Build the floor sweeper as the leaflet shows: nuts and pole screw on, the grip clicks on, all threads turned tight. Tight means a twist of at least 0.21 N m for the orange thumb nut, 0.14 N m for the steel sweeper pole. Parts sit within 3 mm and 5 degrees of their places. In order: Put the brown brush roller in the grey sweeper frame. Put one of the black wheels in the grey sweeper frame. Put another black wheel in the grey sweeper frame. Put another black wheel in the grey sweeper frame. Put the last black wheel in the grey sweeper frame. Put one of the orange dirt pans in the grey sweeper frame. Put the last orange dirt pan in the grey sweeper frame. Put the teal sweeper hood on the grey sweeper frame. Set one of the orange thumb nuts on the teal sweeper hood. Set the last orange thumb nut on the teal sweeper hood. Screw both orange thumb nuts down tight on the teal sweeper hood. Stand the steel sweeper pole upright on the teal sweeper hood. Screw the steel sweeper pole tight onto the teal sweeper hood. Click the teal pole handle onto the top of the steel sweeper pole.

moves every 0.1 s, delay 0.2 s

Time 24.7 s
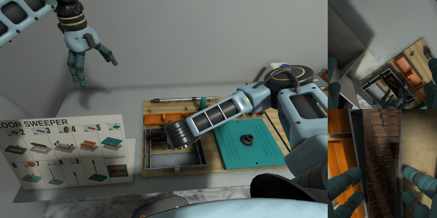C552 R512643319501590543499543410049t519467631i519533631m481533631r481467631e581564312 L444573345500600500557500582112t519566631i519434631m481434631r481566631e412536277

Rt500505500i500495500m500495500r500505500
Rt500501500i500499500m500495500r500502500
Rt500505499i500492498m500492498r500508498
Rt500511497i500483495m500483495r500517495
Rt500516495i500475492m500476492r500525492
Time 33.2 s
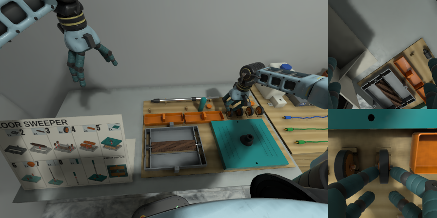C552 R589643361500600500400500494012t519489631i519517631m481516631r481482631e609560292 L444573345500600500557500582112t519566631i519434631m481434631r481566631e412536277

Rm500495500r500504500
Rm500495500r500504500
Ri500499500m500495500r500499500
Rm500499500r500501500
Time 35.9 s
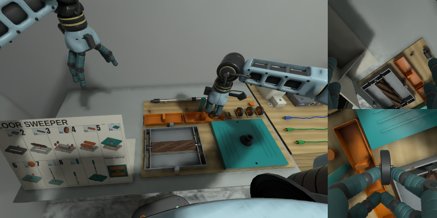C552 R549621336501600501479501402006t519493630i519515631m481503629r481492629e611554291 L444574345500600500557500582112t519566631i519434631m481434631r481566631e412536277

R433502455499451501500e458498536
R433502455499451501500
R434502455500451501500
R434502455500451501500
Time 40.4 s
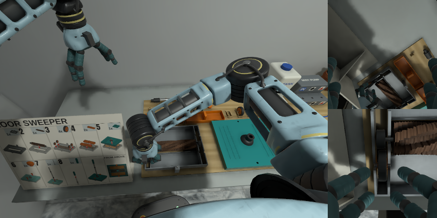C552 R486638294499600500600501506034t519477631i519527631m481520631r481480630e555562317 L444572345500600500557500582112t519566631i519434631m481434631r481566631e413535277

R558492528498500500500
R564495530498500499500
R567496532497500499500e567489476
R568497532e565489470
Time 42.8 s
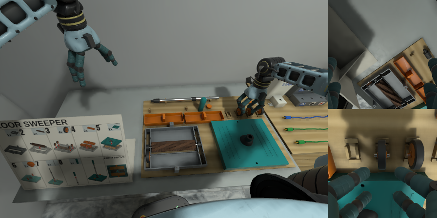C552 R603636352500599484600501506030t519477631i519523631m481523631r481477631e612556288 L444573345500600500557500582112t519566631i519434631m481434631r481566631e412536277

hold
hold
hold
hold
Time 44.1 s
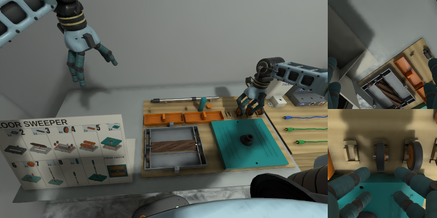C552 R603637353501599485600500506029t519478631i519523631m481522631r481478631e612556289 L444573345500600500557500582112t519566631i519434631m481434631r481566631e412536277

R499511499t500504500i500495500m500495500r500505500
R499508499t500504500i500495500m500495500r500505500
Rt500504500i500495500m500495500r500505500
Rt500504500i500495500m500495500r500505500
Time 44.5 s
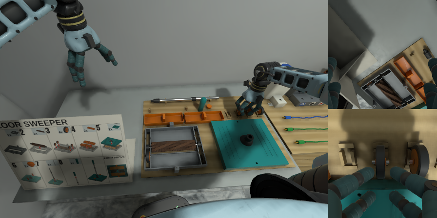C552 R603642353501599485600500506017t519483631i519516631m481516631r481484631e611557290 L444573345500600500557500582112t519566631i519434631m481434631r481566631e412536277

Rt500504500i500495500m500495500r500505500
Rt500499500i500499500m500495500r500505500
Rm500495500r500505500
Rt500501500i500498499m500497500
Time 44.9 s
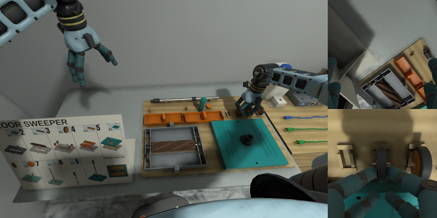C552 R603643353501599485600500506010t519487631i519512631m481511631r481489631e611557290 L444573345500600500557500582112t519566631i519434631m481434631r481566631e412536277

Rt500507498i500490496m500493496r500508496
Rt500513495i500482491m500485491r500515491
R499496498t500516493i500476488m500480488r500520488
R499491499i500477488
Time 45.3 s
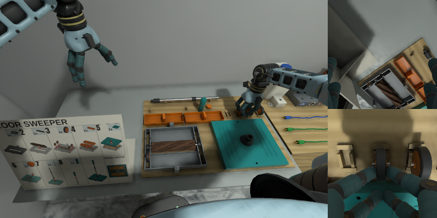C552 R603643353501599485600500506009t519487631i519512631m481507631r481493631e611557290 L444573345500600500557500582112t519566631i519434631m481434631r481566631e412536277

R496484498500499500500
R492476497499499500500
R479474493498500500500
R463477488497500500500
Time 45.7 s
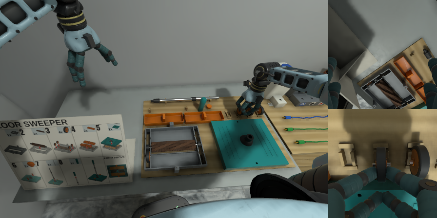C552 R603641353501599485600500506006t519488630i519510631m481505630r481495630e611557290 L444573345500600500557500582112t519566631i519434631m481434631r481566631e412536277

R447483483496500500500
R437487479495500500500
R431489477495500500500e490494514
R429490476495500500500
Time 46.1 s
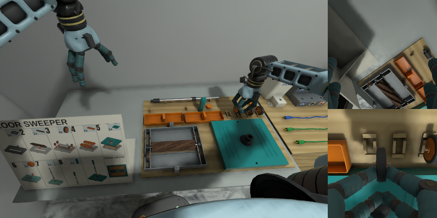C552 R593633349501598482600500506006t519488630i519510631m481505630r481495630e612555289 L444573345500600500557500582112t519566631i519434631m481434631r481566631e412536277

R428491476495500500500
R428492476495500500500
R428493476494500500500
R428493476494500501500e469497528 Le503500501
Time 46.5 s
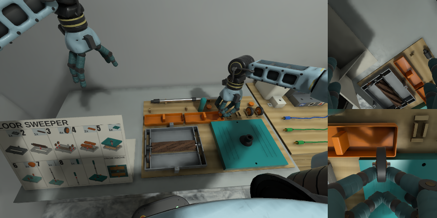C552 R569631342502597477600500506006t519488630i519510631m481505630r481495630e609554293 L444574345500600500557500582112t519566631i519434631m481434631r481566631e412536277

R427492476495500501500e465496529
R427492476495500501500e461497529
R428492476495500500500e457498528
R428492476495500500500
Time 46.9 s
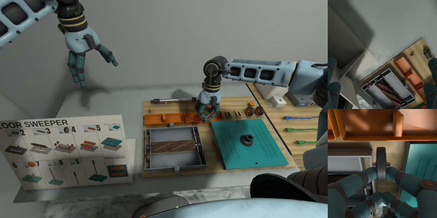C552 R545628334502596471600500507006t519488630i519510631m481505630r481495630e599553302 L444573345500600500557500582112t519566631i519434631m481434631r481566631e412536277

R428492476495501500500
R427492476495501501500
R428495476495501501500
R430497477495500501500
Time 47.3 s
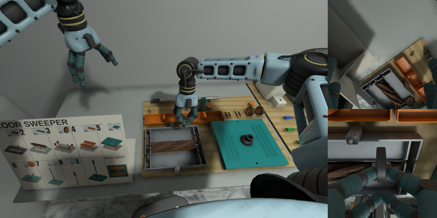C552 R520625327503594466600499507006t519488630i519510631m481505630r481495630e584552311 L444573345500600500557500582112t519566631i519434631m481434631r481566631e412535277

R435502478495500501500
R441508480495500501500e446509505
R453516484496500501500e455512501
R468524489 Le502503502
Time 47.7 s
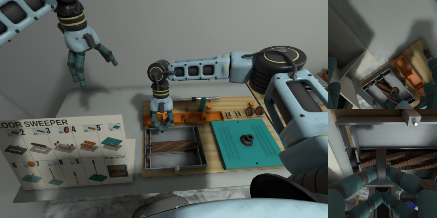C552 R497624319503592460600499507006t519488630i519510631m481505630r481495630e566554316 L444573345500600500557500582112t519566631i519434631m481434631r481566631e412535277

R482524493
R492517496
hold
R500502499500501500500
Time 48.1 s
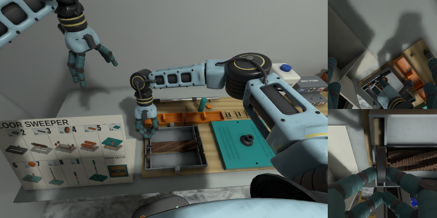C552 R484630315503590457600500507006t519488630i519510631m481505630r481495630e553559317 L444573345500600500557500582112t519566631i519434631m481434631r481566631e413536277

hold
hold
R501507499
R501514499
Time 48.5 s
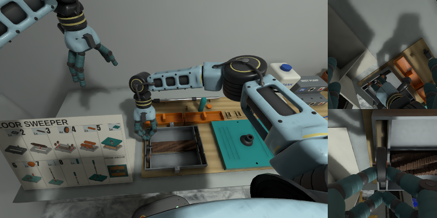C552 R483632315503590457600500506006t519488630i519510631m481505630r481495630e552560317 L444573345500600500557500582112t519566631i519434631m481434631r481566631e412536277

R501518499
R501518499
R500516499
R500513499
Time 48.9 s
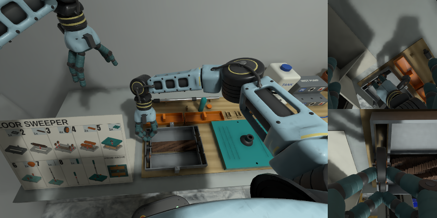C552 R483636315503590457600500506006t519488630i519510631m481505630r481495630e551562316 L444573345500600500557500582112t519566631i519434631m481434631r481566631e412536277

R501510499
R501506499
R501503499
hold
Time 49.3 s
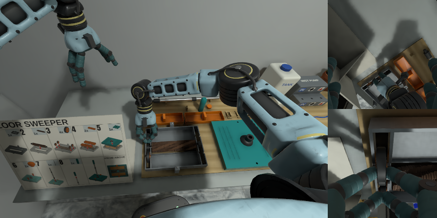C552 R483641315503590456600500506006t519488630i519510631m481505630r481495630e550565316 L444573345500600500557500582112t519566631i519434631m481434631r481566631e413536277

hold
hold
hold
R501500499
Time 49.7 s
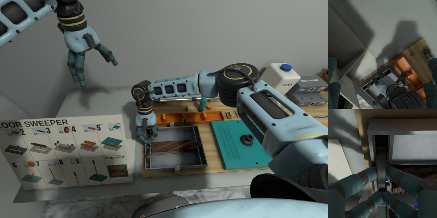C552 R483642315503590457600500506006t519488630i519510631m481505630r481495630e550565316 L444573345500600500557500582112t519566631i519434631m481434631r481566631e413536277

R502500499
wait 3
R500499499500500499500t500511495i500483492m500486492r500514492
Rt500504499i500494498m500495498r500505498
R500498499t500499500i500501500m500501500r500499500
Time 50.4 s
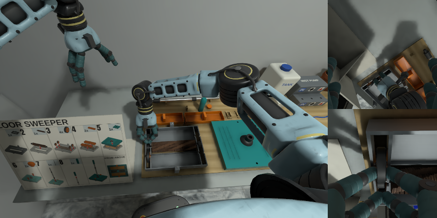C552 R484642315503590457600500506006t519488630i519510631m481505630r481495630e551565316 L444573345500600500557500582112t519566631i519434631m481434631r481566631e412536277

R501497499t500497500i500503500m500503500r500497500
R501492499t500495500i500505500m500505500r500495500
R502486499t500488499i500512499m500514500r500486500
R507477501502500501500t500490500i500510500m500514501r500486501
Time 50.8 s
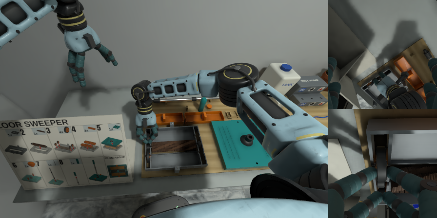C552 R484642315504590457600499506010t519486631i519512631m481507630r481493630e550565316 L444573345500600500557500582112t519566631i519434631m481434631r481566631e413536277

R516471503503500501500t500495500
R534471508505500501500r500494500
R551477513506500500500i500501500m500503500r500497500e549478499
R565486517506500500500e557480495
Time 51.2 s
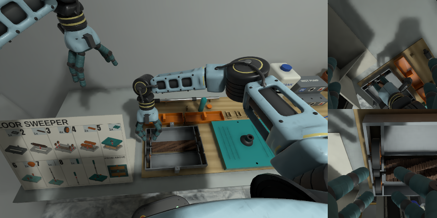C552 R486635316503591458600500506030t519476631i519522631m481520631r481480631e554561317 L444573345500600500557500582112t519566631i519434631m481434631r481566631e413536277

R572492519506500500500
R576497519506500500500
R577499519506500500500
R577501520506500499500
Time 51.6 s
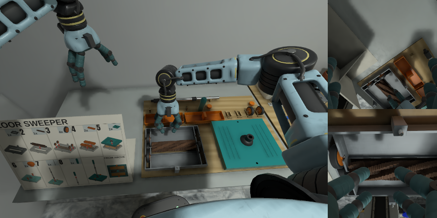C552 R508628322502594466600500506030t519477631i519523631m481523631r481477631e573554315 L444573345500600500557500582112t519566631i519434631m481434631r481566631e412536277

R577502519506500499500
R577502520507499499500
R577502520507499500500e543500466
R577502520507499499500e538499465
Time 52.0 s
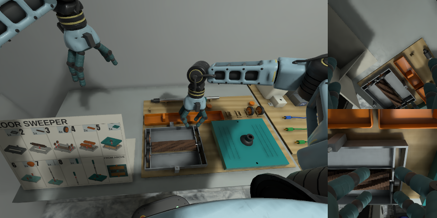C552 R531629328501596472600500505030t519477631i519523631m481523631r481477631e594552306 L444573345500600500557500582112t519566631i519434631m481434631r481566631e412536277

R577502519507500499500e533499465
R577502520507500499500
R577502519507500499500
R577502520507500499500
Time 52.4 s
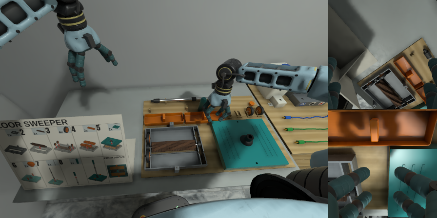C552 R557630336500598481600501506030t519477631i519523631m481523631r481477631e608552294 L444573345500600500557500582112t519566631i519434631m481434631r481566631e412536277

R577502520507500499500
R576502520507499499500
R574503519507499499500
R569505517507500499500
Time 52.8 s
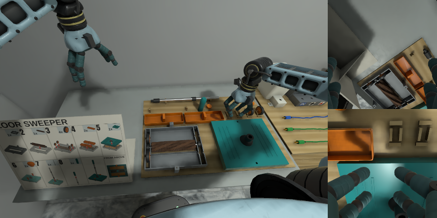C552 R587631344500599489600501506030t519477631i519523631m481523631r481477631e616554283 L444573345500600500557500582112t519566631i519434631m481434631r481566631e412536277

R562507515507500499500
R551511512506500499500
R538514508505500499500
R523511505
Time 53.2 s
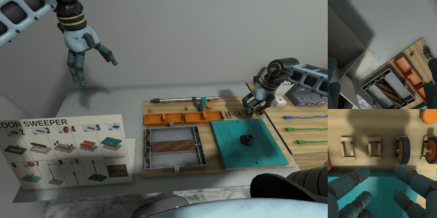C552 R607632350499600496600501506030t519477631i519523631m481523631r481477631e618555279 L444573345500600500557500582112t519566631i519434631m481434631r481566631e412536277

R511506502
hold
hold
hold
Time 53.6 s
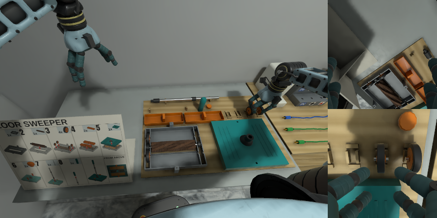C552 R617636353500600500600500506030t519477631i519523631m481523631r481477631e617556280 L444573345500600500557500582112t519566631i519434631m481434631r481566631e412536277

hold
hold
R499499498
R498499498
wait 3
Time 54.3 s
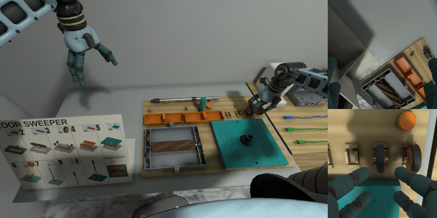C552 R617637353500600500600500506030t519477631i519523631m481523631r481477631e617556280 L444573345500600500557500582112t519566631i519434631m481434631r481566631e412536277

R499505498t500504500i500495500m500496500r500505500
R499511498
R499515499t500504500m500496500
R499514499t500504500i500495500m500496500r500505500
R500511499t500504500i500495500m500496500r500505500
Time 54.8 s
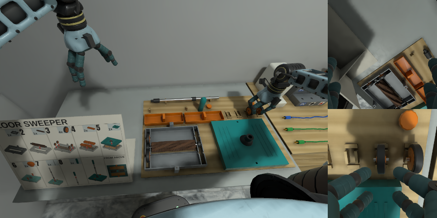C552 R617638352500600500600500506025t519479631i519520631m481521631r481480631e617556280 L444573345500600500557500582112t519566631i519434631m481434631r481566631e412536277

R500508499t500504500m500496500r500505500
Rt500504500i500495500m500496500r500505500
Rt500504500i500495500m500496500r500505500
Rt500504500m500496500r500505500
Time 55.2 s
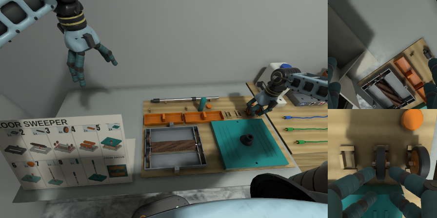C552 R617642353500600500600500506016t519483631i519516631m481517631r481485631e616557282 L444573345500600500557500582112t519566631i519434631m481434631r481566631e412536277

Rt500499500i500500501m500496500r500505500
Ri500501500m500496500r500505500
Rm500496500r500505500
Rt500501500i500497499m500499500r500501500
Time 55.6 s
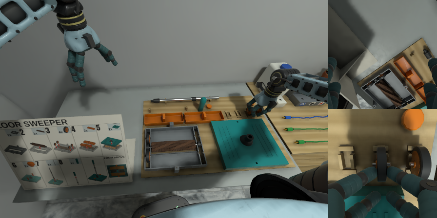C552 R617643353500600500600500506010t519487631i519513632m481512631r481491631e616557282 L444573345500600500557500582112t519566631i519434631m481434631r481566631e412536277

R499499498t500506498i500489496m500493497r500507496
Rt500512495i500481491m500485492r500515491
Rt500515493i500477488m500480489r500520488
R499496499t500514494r500518489
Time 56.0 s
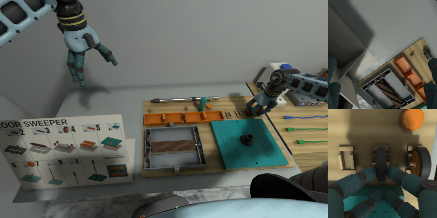C552 R617643353500600500600500506009t519486631i519512631m481509631r481494631e616557282 L444573345500600500557500582112t519566631i519434631m481434631r481566631e412536277

R499491499i500479489
R498481498499500500500
R495471496498500500500
R485466489497500500500
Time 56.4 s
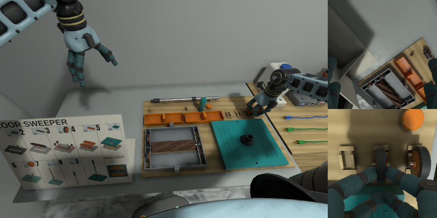C552 R617643353500600500600500506006t519488630i519510630m481507629r481496629e616557281 L444573345500600500557500582112t519566631i519434631m481434631r481566631e412536277

R470468478496500500500
R456474468494500500500
R446482460493500500500
R440489456493500500500
